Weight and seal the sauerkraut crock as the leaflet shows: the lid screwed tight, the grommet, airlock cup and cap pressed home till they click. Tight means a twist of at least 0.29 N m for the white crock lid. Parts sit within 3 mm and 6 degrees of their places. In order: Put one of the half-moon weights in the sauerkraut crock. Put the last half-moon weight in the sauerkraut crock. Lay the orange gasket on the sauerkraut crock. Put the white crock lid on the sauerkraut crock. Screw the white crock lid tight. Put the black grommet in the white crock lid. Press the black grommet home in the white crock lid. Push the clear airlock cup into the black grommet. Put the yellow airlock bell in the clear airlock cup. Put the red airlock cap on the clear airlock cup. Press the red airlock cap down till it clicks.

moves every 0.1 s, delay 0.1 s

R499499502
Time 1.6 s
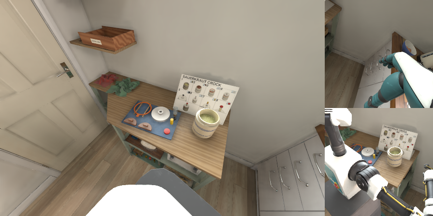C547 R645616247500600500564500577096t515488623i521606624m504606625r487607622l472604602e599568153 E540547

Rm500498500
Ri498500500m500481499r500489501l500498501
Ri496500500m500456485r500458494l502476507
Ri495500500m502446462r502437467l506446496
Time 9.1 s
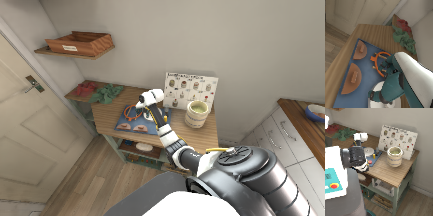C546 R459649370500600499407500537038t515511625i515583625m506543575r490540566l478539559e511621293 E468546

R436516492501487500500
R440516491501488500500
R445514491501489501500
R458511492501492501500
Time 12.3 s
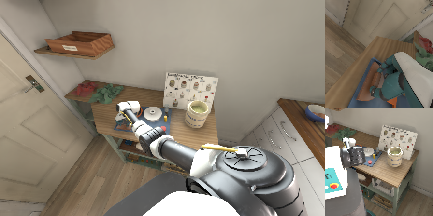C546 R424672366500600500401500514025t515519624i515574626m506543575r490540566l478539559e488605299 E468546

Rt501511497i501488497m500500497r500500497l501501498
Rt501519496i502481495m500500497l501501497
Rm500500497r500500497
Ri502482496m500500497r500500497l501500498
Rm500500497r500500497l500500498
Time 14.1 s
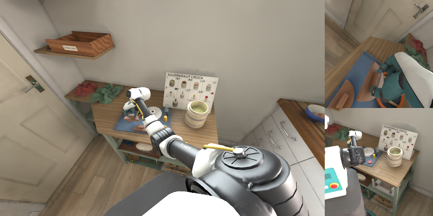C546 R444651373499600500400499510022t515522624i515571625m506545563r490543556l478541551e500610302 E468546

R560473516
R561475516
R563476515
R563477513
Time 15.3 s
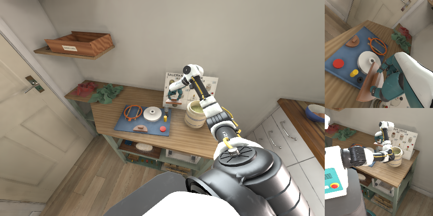C546 R520626389500600500401500513022t515522624i515571625m506545563r490543556l478541551e562598314 E468546

R567494500500506500500
R565501498500506500500
R559507497500506500500
R549510496500506500500
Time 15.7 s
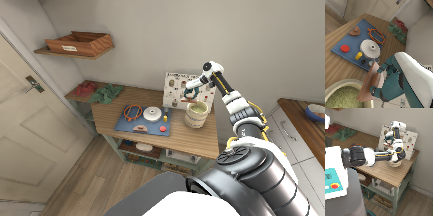C546 R546624390500600500402500520022t515522624i515571625m506545563r490543556l478541551e581586309 E468546

R534508496500505500500
R520505497
R508501498500502500500
hold
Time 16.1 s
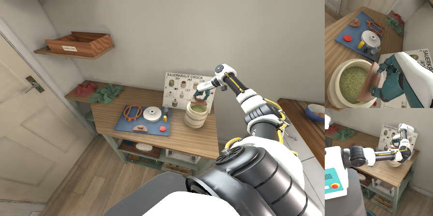C546 R561628389500600500404500526022t515522624i515571625m506545563r490543556l478541551e588579306 E468546

hold
hold
hold
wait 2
R499497497
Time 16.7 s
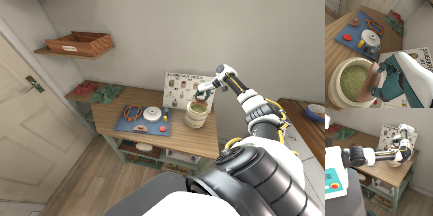C546 R562629389499600500404500527022t515522624i515571625m506545563r490543556l478541551e588579306 E468546

hold
hold
hold
R499507498502499499500
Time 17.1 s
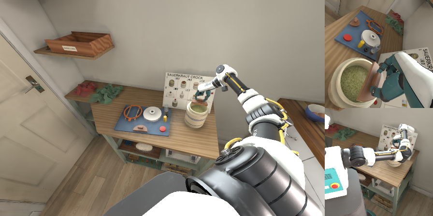C546 R562628389499600500404500527022t515522624i515571625m506545563r490543556l478541551e589578305 E468546

R498517498503499499500
R498524498
R499524498
R499522498
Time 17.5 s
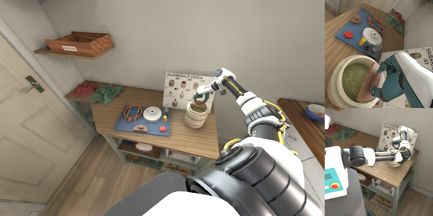C546 R562635389500600502404500527022t515522624i515571625m506545563r490543556l478541551e588581305 E468546

R499517499
R499512499
R499510498
R499504498
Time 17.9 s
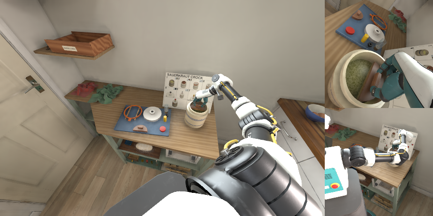C546 R562643389500600502404500527022t515522624i515571625m506545563r490543556l478541551e585586305 E468546

R499500498
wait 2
Rt501509498i501491498
Rt501500500i500499500
Rt500498500i500502500
Rt500496500i500504500
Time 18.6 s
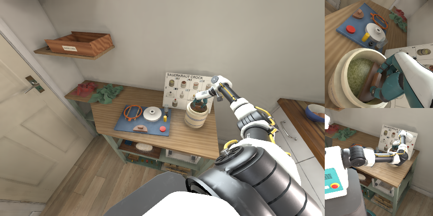C546 R562645389500600502404500527024t515520624i515572625m506545563r490543556l478541551e584587305 E468546

Rt500494500i500507500m500499503r500499502l500499502
Rm500499506r500500504l500499504
Ri500503500m500500506r500499504l500499503
Rt500499500m500500506r500497504l501499505
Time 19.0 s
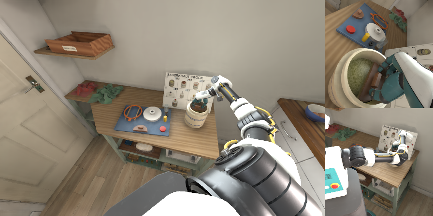C546 R562645389500600502404500527032t515515624i515579625m506544567r490543559l478540554e585587305 E468546

R499493499m500500505r500497504
R499483499m500500504r500499505l501499504
R497474498t500497500i500504500l500500502
R493468497500498499500r500500502l500500501
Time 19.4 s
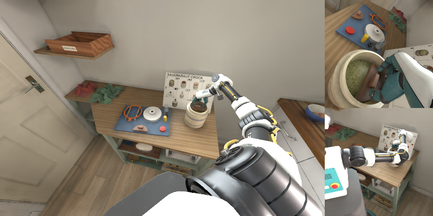C546 R562641389500600502404500527033t515514624i515579625m506544573r490540565l479539559e585586305 E468546

R480469494500493499500t500497500m500500501r500500501
R463473491500489500500
R449481487499486500500
R443489485499486500500
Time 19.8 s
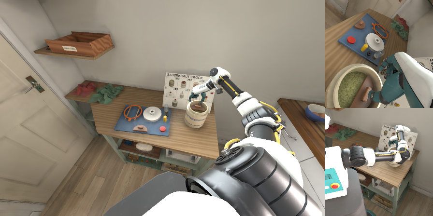C546 R552630387501600502401500516038t515511624i515583625m506544574r490540566l479539559e587582305 E468546

R441497483499487500500
R441503481499488501500
R446506481499490501500
R451508481500491500500
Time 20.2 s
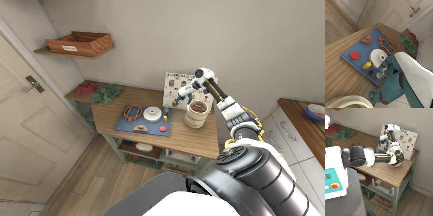C546 R529630380500600501400500498038t515511624i515583625m506544574r490540566l479539559e577593308 E468546

R459508484500493500500
R472505488500495500500
R483502492
hold
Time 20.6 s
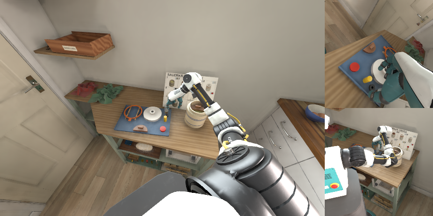C546 R514633374500600501401500489038t515511624i515583625m506544574r490540566l479539559e566603308 E468546

R498499498
hold
hold
B500501499
B504506493
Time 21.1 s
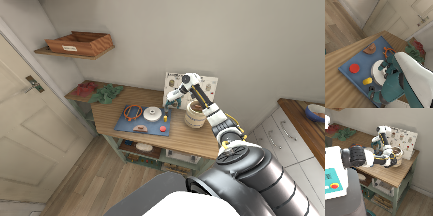C546 R513633374500600501401500489038t515511624i515583625m506544574r490540566l479539559e565604308 E468546

B511515480
B519527464
B527537450
B533545440
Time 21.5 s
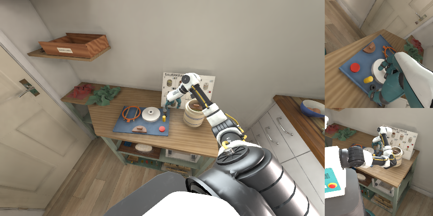C546 R512633374500600501401500489038t515511624i515583625m506544574r490540566l479539559e562604308 E468546

B537550434
B539553429
B539552429
B538550432
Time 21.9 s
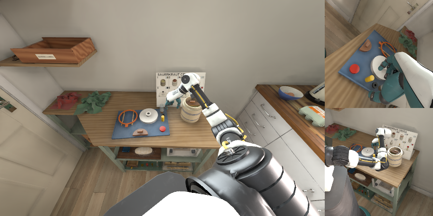C546 R513633374500600501401500489038t515511624i515583625m506544574r490540566l479539559e565604308 E468546

B533544440
B527536451
B519527464
B511516479
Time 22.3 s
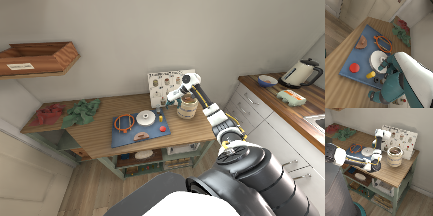C546 R514633374500600501401500489038t515511624i515583625m506544574r490540566l479539559e567604308 E468546

hold
hold
hold
hold
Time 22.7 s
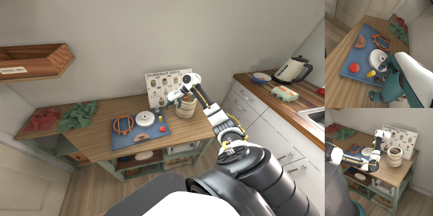C546 R514633374500600501401500489038t515511624i515583625m506544574r490540566l479539559e567603308 E468546

hold
hold
hold
hold
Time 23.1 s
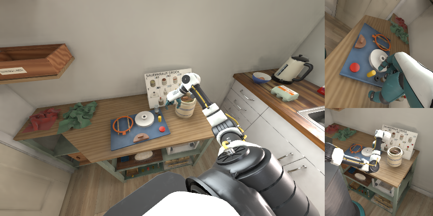C546 R513633374500600501401500489038t515511624i515583625m506544574r490540566l479539559e565604308 E468546

hold
R491503495500499500500
R480508490500497500500
R466514483500496500500
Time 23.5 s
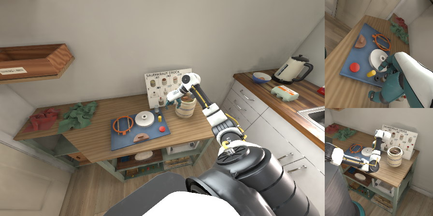C546 R512634374500600501401500489038t515511624i515583625m506544574r490540566l479539559e564604308 E468546

R458517479500495500500
R453521475500494500500
R451522473500494500500
R449522471500495500500
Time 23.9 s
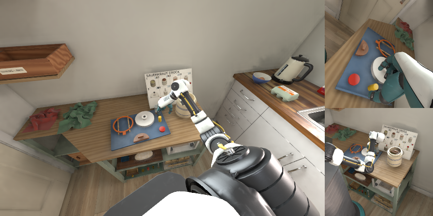C546 R497641366500600501402500482038t515511624i515583625m506544574r490540566l479539559e551614304 E468546

R449521470500495500500
R450520469500495500500
R451520468500495500500
R456518470500496500500
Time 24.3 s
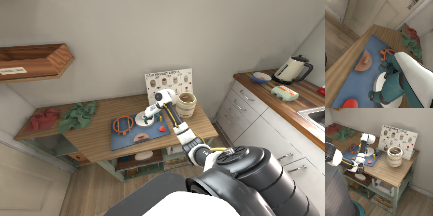C546 R477651355499600500403500475038t515511624i515583625m506544574r490540566l479539559e530624294 E468546

R461516472500496500500
R470512479
R480507486500498500500
R490503492
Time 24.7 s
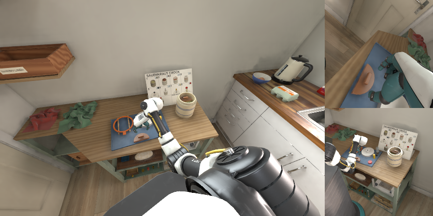C546 R461658344499600500405499470038t515511624i515583625m506544574r490540566l479539559e514627285 E468546

hold
hold
hold
hold
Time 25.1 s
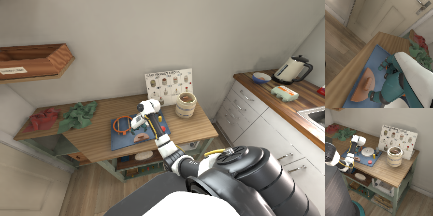C546 R459659343500600500405499469038t515511624i515583625m506544574r490540566l479539559e512627283 E468546

hold
hold
R500499500
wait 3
R500507499501501499500
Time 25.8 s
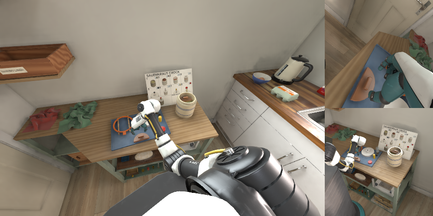C546 R459659343499600500405499469038t515511624i515583625m506544574r490540566l479539559e512627283 E468546

R500517499
R500523498
R500521499
R500519499
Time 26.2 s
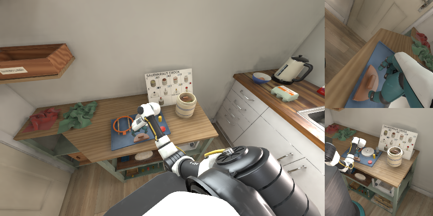C546 R459666343500600500405500470038t515511624i515583625m506544574r490540566l479539559e512627282 E468546

R500516499500501500500
R500509499
hold
hold
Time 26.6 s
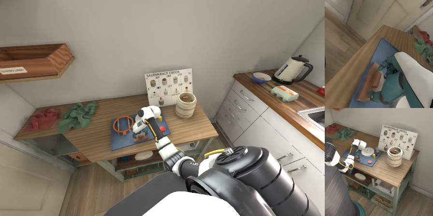C546 R459672343500600500404500470038t515511624i515583625m506544574r490540566l479539559e513627282 E468546

Rt500507500i500494500
Rt500513500i500488500
Rt500512500i500488500
Rt501500500i500498500
Rt501504499i501494499m500500499r500500499l500500499
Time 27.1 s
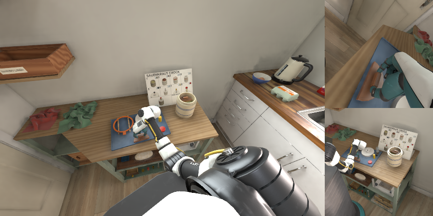C546 R459672343500600500404500470025t515520624i515574626m506544574r490540566l479539559e513627282 E468546

Rt501512497i502487497m500500497r500500497l501500497
Rt501517497i502482496
Rt501516497m500500497r500500497l501501497
Rt501518496i502482495m500500497r500500497
Rm500500497r500500497l500500498
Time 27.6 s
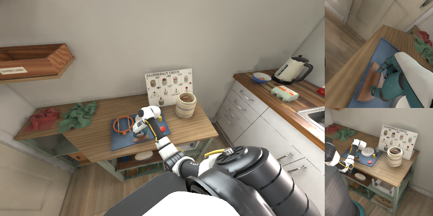C546 R459672343500600500404500470021t515522624i515572625m506544571r490540562l479540556e513627282 E468546

Rm500500497r500500497l500500498
Ri502482496m500500497l500500498
R500493499500501500500m500500497r500501497l500501498
R500482500500503500500
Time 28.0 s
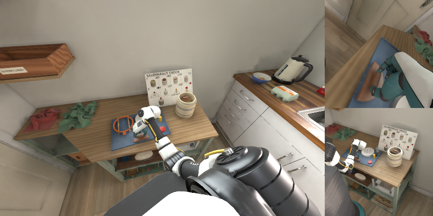C546 R459672343500600500404500470021t515522624i515571625m506544566r490540559l479540553e513627282 E468546

R503473503500510500500m500500497l500501498
R507471508500520499500m500501498r499501499
R512472513500528499500
R517470518500533499500
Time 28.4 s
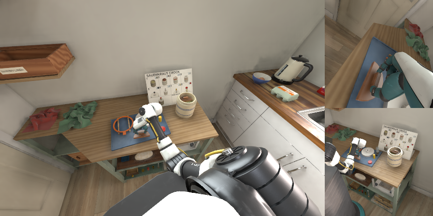C546 R461662346501600500401501489021t515522624i515571625m506544563r490541557l478541551e514628281 E468546

R522470522500535500500m500500499r500502499
R525470524501535500500
R527471525501535500500
R529471526501535499500
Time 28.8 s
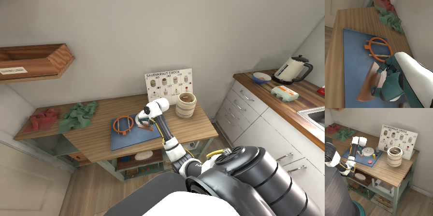C546 R470651355501600499407501537021t515522624i515571625m506545563r490543556l478541551e521630280 E468546

R532471528500536499500
R533472528500535500500
R535473528501535500500
R537474528501535500500
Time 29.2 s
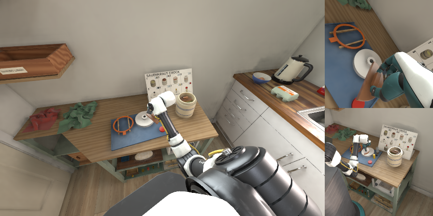C546 R483641366501600499436501576021t515522624i515571625m506545562r490543556l478541551e526629284 E468546

R538475527501535499500
R539477527500535499500
R538479526500535500500
R539480525501536500500
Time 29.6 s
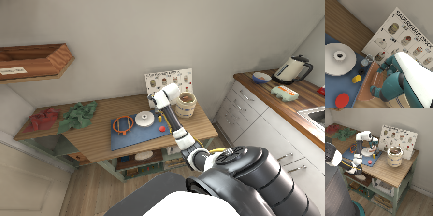C546 R499632378500600499480501598021t515522624i515571625m506545562r490543556l478541551e531625292 E468546

R538482523501535499500
R538483522500535499500
R539485522500535499500
R538488521501535499500
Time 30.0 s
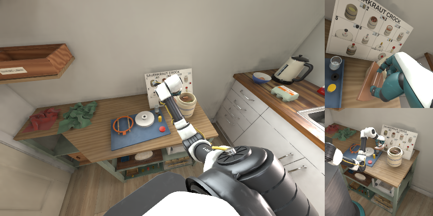C546 R515625388500600499529501596021t515522624i515571625m506545562r490543556l478541551e533620300 E468546

R537492519501535499500
R536494517500535500500
R535498515500535500500
R533502514500536500500
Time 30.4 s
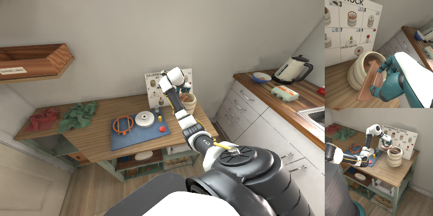C546 R530623396499600500570501571021t515522624i515571625m506545562r490543556l478541551e533613309 E468546

R530506511500535499500
R525508508500532499500
R520508505500526499500
R514506503501519499500
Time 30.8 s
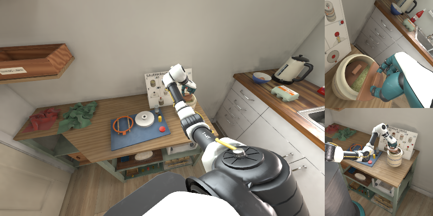C546 R541626401500600500595500531021t515522624i515571625m506545562r490543556l478541551e531605316 E468546

R508502500501511499500
R503499499500505500500
hold
hold
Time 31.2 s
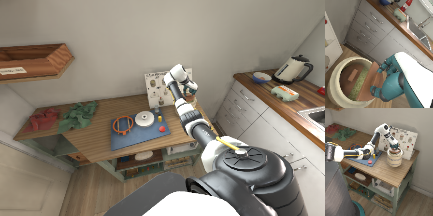C546 R545628402500600500598500517021t515522624i515571625m506545562r490543556l478541551e529601319 E468546

hold
R500507500498500499500
R501516502496501499500
R500522502t503518496
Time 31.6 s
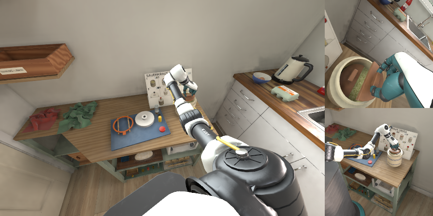C546 R545630402501600498599500517021t515522624i515571625m506545562r490543556l478541551e529600320 E468546

R499523500
R499522498
R500518498
R500513499
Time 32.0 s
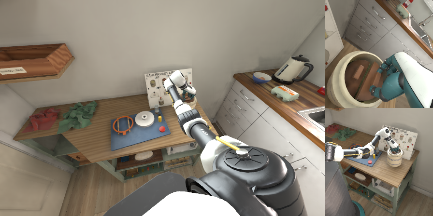C546 R545640403501600496599500517021t517522624i515571625m506545562r490543556l478541551e527600319 E468546

R500510498
R500505498
hold
Rt500518496
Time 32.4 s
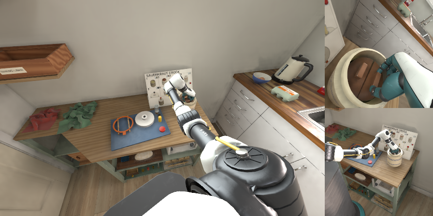C546 R545645403501600496599500517021t517522624i515571625m506545562r490543556l478541551e526601319 E468546

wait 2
Rt500509498i501491498
Rt501500500i500499500
Rt500498500i500502500
Rt500496500i500504500
Rt499494500i500507500m500499503r500499502l500499501
Rt499494500m500499507r500497503l501497503
Rt499497500i500503500m500498507r500499505l500498505
